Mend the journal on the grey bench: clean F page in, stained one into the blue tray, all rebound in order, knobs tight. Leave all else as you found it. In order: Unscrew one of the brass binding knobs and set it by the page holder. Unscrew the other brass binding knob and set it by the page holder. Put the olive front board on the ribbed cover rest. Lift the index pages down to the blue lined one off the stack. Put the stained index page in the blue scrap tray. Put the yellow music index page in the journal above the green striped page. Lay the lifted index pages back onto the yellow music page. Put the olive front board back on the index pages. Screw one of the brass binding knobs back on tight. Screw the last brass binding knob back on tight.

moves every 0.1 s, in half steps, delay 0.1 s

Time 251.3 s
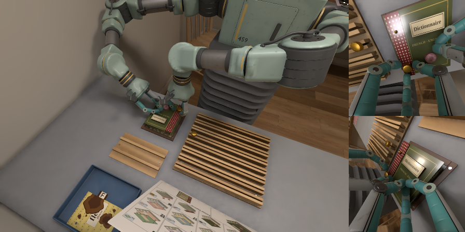C554 R484634354568567469439575527000t500489646i506501645m493501645e444575440 L505631353500600500401500517028t500522647i519489646m481489646e564550321

L503496501501366502500
L503498501501366502500e502526495
L503498501500366500500
L503498501500364500500
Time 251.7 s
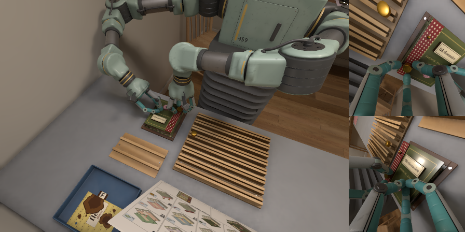C554 R484634354568567469439575527000t500489646i506501645m494501645e444575440 L505631353499600500427500432028t500522647i519489646m481489646e565553319

Rm503502499 L503496501500364500500
L503498501500364500500
L503498501500366500500e499532498
L501498502500366500500
